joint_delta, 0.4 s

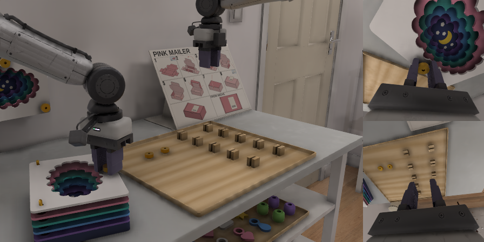R joints -56 13 2 134 9 -78 19, 67 -281 246, 0 0 -100, -21 -98 -1, 30. L joints 24 36 -129 104 -1 -61 -142, 13 205 93, 0 0 -100, 99 13 0, 24. Torso joints 689. Base. Camera -508 675 400, 55 -78 -29, -81 -58 0

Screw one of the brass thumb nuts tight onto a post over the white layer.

R500500500500500499500500 L513491481500503499464476 B500500500
